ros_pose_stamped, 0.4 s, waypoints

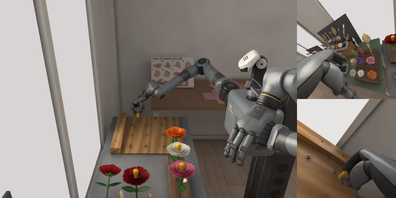R 618 -435 110, 0 -1 -100, 99 -15 0, 14, tips 17 31 123, 25 63 125, 6 61 125, -13 41 57. L 299 478 472, 0 0 -100, -82 -58 -1, 96, tips 17 13 122, 29 -106 123, 6 -107 125, -18 -107 121. Base. Camera 594 1067 910, -3 -91 -42, -100 4 -1
right_pose: {position: {x: 0.6178, y: -0.4352, z: 0.1096}, orientation: {x: 0.760, y: 0.650, z: -0.001, w: 0.004}}
right_gripper: {position: 0.0142}
right_thumb: {thumb_x: 0.0170, thumb_y: 0.0311, thumb_z: 0.1235}
right_index: {index_x: 0.0249, index_y: 0.0626, index_z: 0.1246}
right_middle: {middle_x: 0.0056, middle_y: 0.0611, middle_z: 0.1247}
right_ring: {ring_x: -0.0134, ring_y: 0.0412, ring_z: 0.0575}
left_pose: {position: {x: 0.2993, y: 0.4784, z: 0.4717}, orientation: {x: -0.888, y: 0.460, z: -0.001, w: 0.003}}
left_gripper: {position: 0.0960}
left_thumb: {thumb_x: 0.0169, thumb_y: 0.0126, thumb_z: 0.1220}
left_index: {index_x: 0.0291, index_y: -0.1060, index_z: 0.1235}
left_middle: {middle_x: 0.0056, middle_y: -0.1069, middle_z: 0.1246}
left_ring: {ring_x: -0.0180, ring_y: -0.1070, ring_z: 0.1210}
base: {forward: 0.0000, left: 0.0000, turn_left: 0.000}

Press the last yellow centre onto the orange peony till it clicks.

right_pose: {position: {x: 0.5866, y: -0.3505, z: 0.1500}, orientation: {x: 0.656, y: 0.755, z: -0.002, w: 0.002}}
right_gripper: {position: 0.0005}
right_thumb: {thumb_x: 0.0179, thumb_y: 0.0409, thumb_z: 0.1213}
right_index: {index_x: 0.0249, index_y: 0.0582, index_z: 0.1231}
right_middle: {middle_x: 0.0056, middle_y: 0.0563, middle_z: 0.1229}
right_ring: {ring_x: -0.0133, ring_y: 0.0417, ring_z: 0.0569}
left_pose: {position: {x: 0.2993, y: 0.4783, z: 0.4717}, orientation: {x: -0.888, y: 0.461, z: -0.001, w: 0.003}}
